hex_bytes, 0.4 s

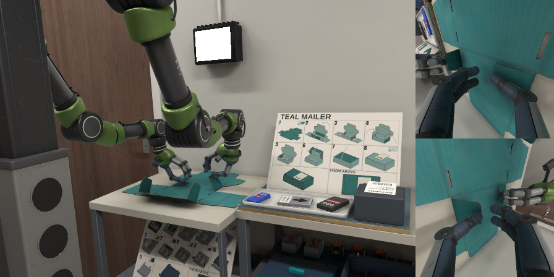R -4 346 1322, -57 70 44, -66 -70 26, 13, tips 0 -12 144, 12 18 146, -12 18 147. L -116 382 1386, 67 70 -26, -56 70 44, 18, tips 0 18 145, 12 -18 146, -12 -17 146. Base. Camera 418, -1 16 99, 100 6 0

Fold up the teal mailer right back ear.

8307FE9EC800800800CB08007D580C8008008008008008007E97D679F76585E7C1A8380080D800800800800800800800800800800
